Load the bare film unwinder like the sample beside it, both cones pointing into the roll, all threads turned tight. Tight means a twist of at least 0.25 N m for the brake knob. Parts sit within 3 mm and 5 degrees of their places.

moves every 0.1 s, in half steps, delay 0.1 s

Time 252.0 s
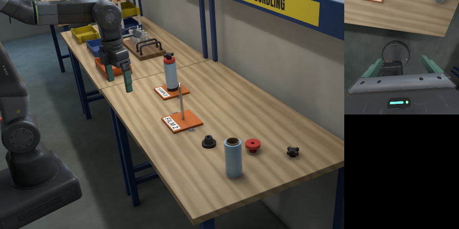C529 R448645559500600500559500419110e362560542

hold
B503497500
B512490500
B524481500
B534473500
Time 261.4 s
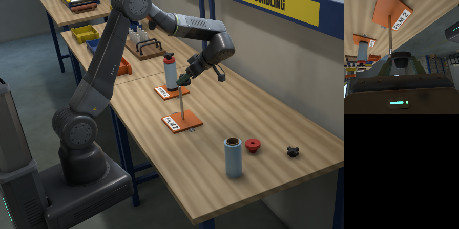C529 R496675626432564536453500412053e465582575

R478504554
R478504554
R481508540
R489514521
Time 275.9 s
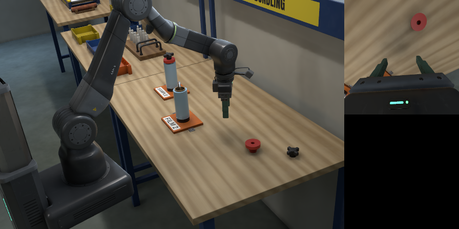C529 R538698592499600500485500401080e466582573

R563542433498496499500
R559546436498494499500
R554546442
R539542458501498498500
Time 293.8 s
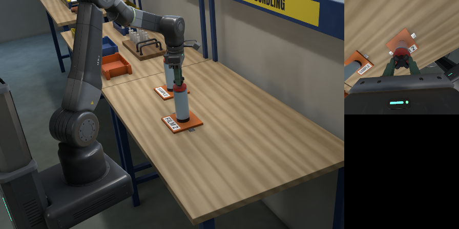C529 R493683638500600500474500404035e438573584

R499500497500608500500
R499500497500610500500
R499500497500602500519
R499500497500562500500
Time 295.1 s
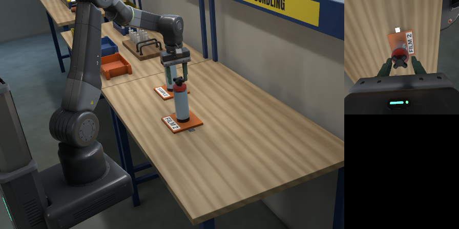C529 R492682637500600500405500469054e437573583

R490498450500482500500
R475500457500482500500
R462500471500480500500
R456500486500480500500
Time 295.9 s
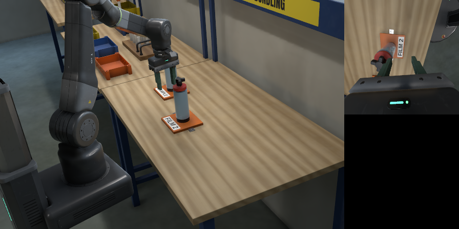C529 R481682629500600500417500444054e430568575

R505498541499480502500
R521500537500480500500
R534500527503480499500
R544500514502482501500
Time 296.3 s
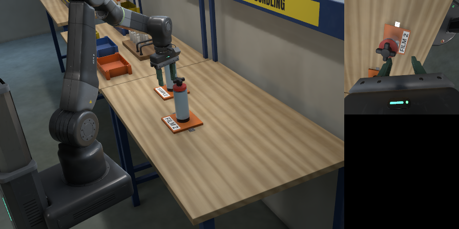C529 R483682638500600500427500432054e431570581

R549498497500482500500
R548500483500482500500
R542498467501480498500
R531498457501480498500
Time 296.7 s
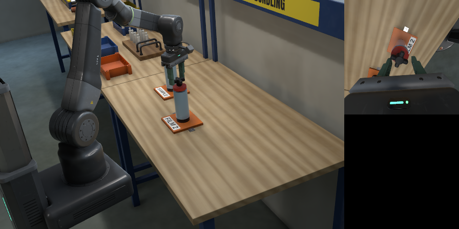C529 R492682638499600500436499423054e437573583

R514498450500482500500
R499500450500482500500
R484500454500482500500
R472498463498482499500
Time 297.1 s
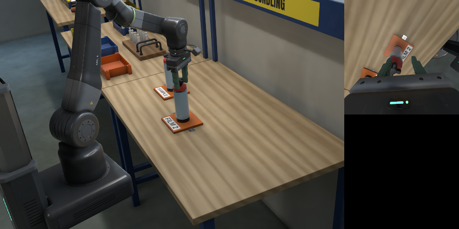C529 R495682627500600500450500414055e438571578

R462498478498480499500
R457500495500480500500
R460500512500482500500
R466498525500482500500
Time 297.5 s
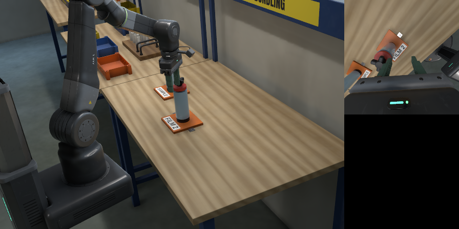C529 R487682624500600500463500407054e433568574

R480498537500480500500
R495500543500480500500
R513500542500482500500
R527500535502482501500
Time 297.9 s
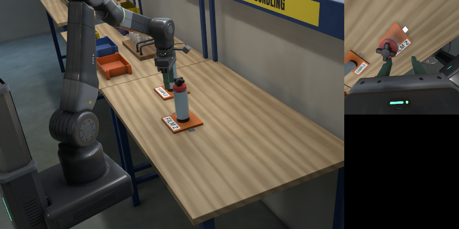C529 R484682632500600499477500403054e432569577

R541500526502480501500
R548498514500480500500
R551498497500482500500
R549500481500482500500
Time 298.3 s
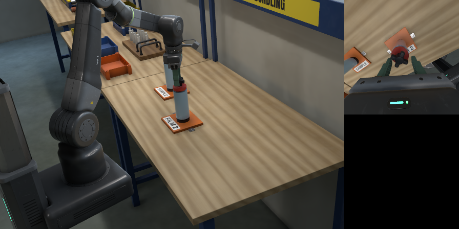C529 R492682637500600500490500401054e437573583

R538500466501482498500
R525498461501482498500
R512498472
R503498488500496500500
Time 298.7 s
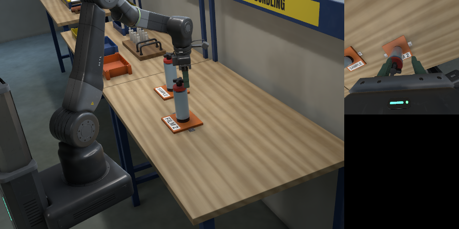C529 R501682631500600500505500400055e441573581

hold
hold
R496498479500492500500
R490500461500484500500
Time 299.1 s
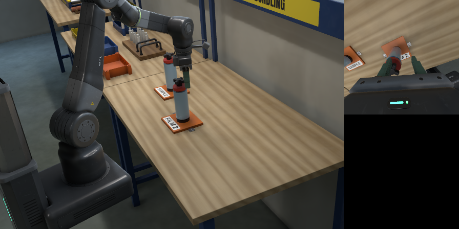C529 R501682630500600500507500400055e441573581

R480500459500482500500
R469498470500482500500
R460498488500480500500
R457498504500480500500
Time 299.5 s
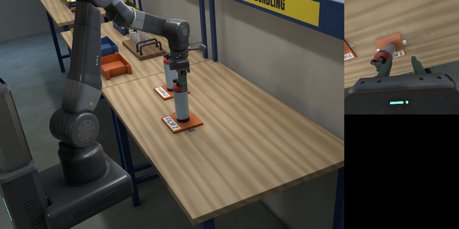C529 R496682623500600500520500402054e438570576

R464500520500480500500
R472500532500480500500
R485500541500482500500
R501498546499482502500
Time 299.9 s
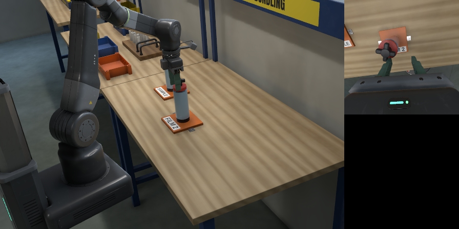C529 R490683628500600500535500406054e434569576

R518498546499480502500
R531500539500480500500
R544500525503482499500
R549500512503482499500
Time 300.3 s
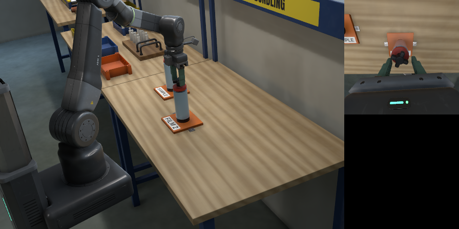C529 R494683637500600499548499413054e438573583

R550498495500482500500
R545498480500482500500
R533498466501480498500
R518498458501480498500
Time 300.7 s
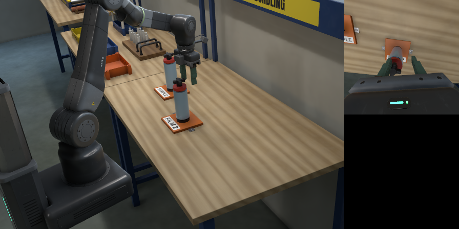C529 R504683636500600500560500420055e444576585

R501498455500482500500
R487500458500482500500
R473500467500480500500
R462498478498480499500
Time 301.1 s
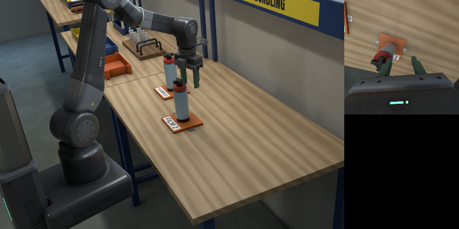C529 R504683627500600500571500430054e443573580

R458500496498482499500
R458500513500482500500
R464500529500480500500
R473500539500480500500
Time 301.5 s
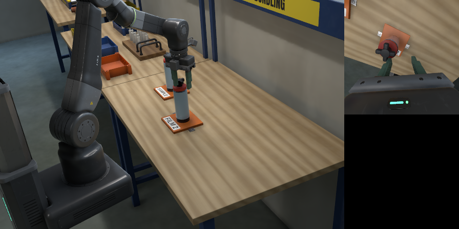C529 R496683627500600500581500441054e438571578

R490500546500480500500
R502500546500480500500
R501502533502474501500
R495506513502470501500
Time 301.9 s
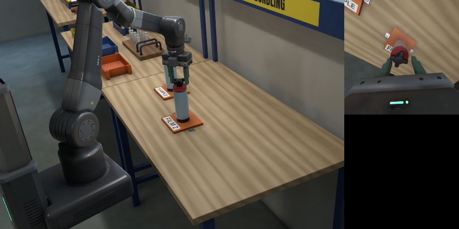C529 R494683637500600500589500455054e438573583

R494504500500480500500
hold
hold
hold
R501498498500500500474
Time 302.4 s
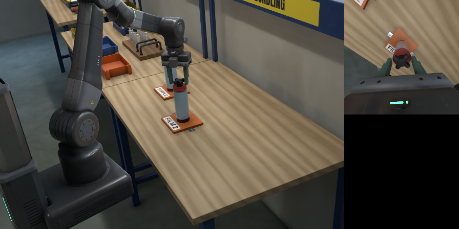C529 R493684638500600500594500466054e438574584

hold
hold
hold
hold
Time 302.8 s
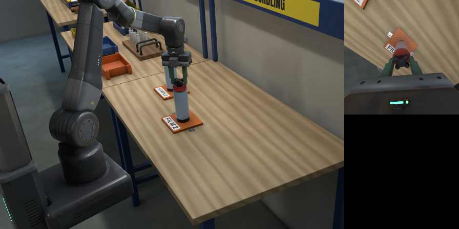C529 R493684638500600499594500466036e438574585

hold
R498498499502524501500
R498498499500566500500
R498498499500592500500
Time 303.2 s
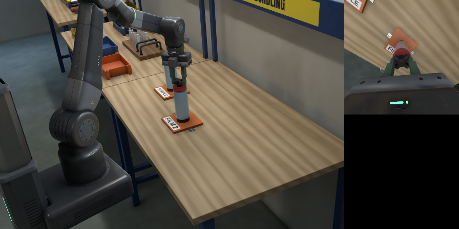C529 R493684638500600500588500453035e438574585

R499498497501594498500
R499498497501584498500
R499498497500574500500
R499498497500562500500
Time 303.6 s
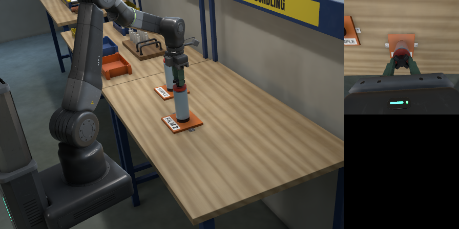C529 R493684638500600500540500408035e438574584

R499498497500550500500
R498498499500536500500
hold
hold
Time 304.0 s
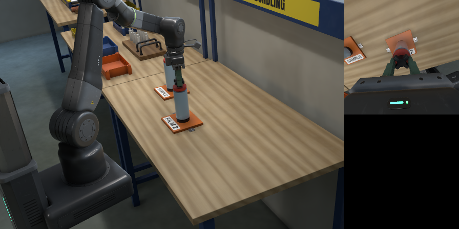C529 R493684638500600500512500401035e438574585

hold
R499498497500506500519
hold
hold
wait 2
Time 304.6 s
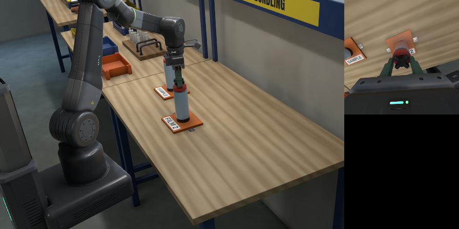C529 R493684638500600500511500401055e438574584

hold
R498484499500502500526
R498458499
R499428497
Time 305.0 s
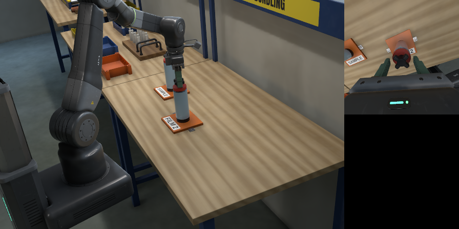C529 R493683638500600500509500400075e438573584

R499406497
R499406497
R499426497
R499456497
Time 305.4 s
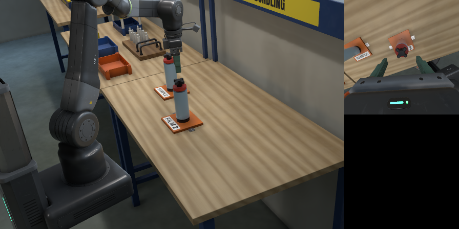C529 R493665638500600500509500400080e434569577

R499480497
hold
hold
hold
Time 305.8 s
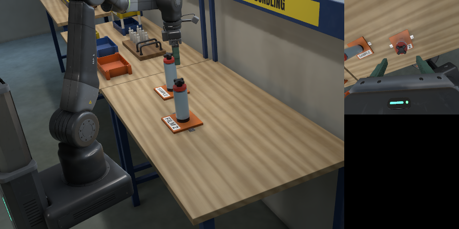C529 R493659638500600500509500400080e433569576

hold
hold
hold
hold
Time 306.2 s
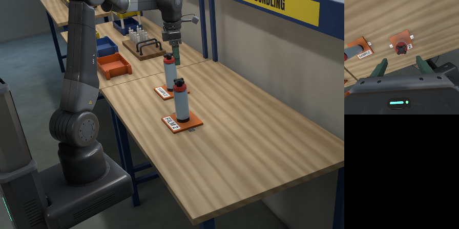C529 R493659638500600500509500400080e433569576

hold
hold
hold
hold
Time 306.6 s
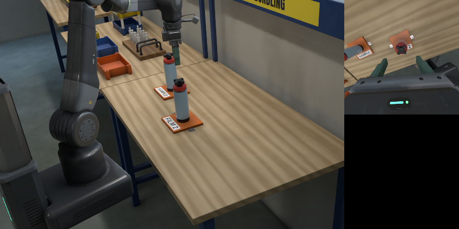C529 R493659638500600500509500400080e433569576

done
